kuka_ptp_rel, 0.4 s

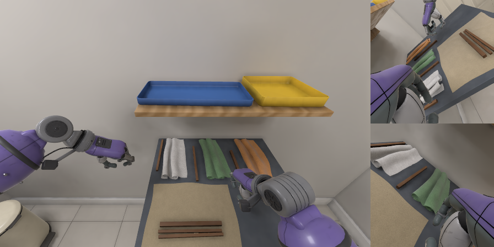R joints 29 22 -10 130 16 -88 15, 441 -176 62, 1 1 -100, 99 14 1, 12, tips 17 28 106, 17 67 108, 7 44 74, -10 40 66. L joints 72 60 -45 100 96 -66 -58, 504 227 127, 17 0 -99, -16 99 -3, 10, tips 18 -29 107, 18 -65 108, 6 -43 75, -10 -40 66. Torso joints 405. Base. Head 0 36. Camera 183 0 542, 81 0 -58, 0 -100 0

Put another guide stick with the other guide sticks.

R: PTP_REL {A1 -0.72, A2 -5.28, A3 -1.04, A4 0.38, A5 -13.50, A6 -3.27, A7 9.95}
R: GRIP(12.7)
L: GRIP(9.9)
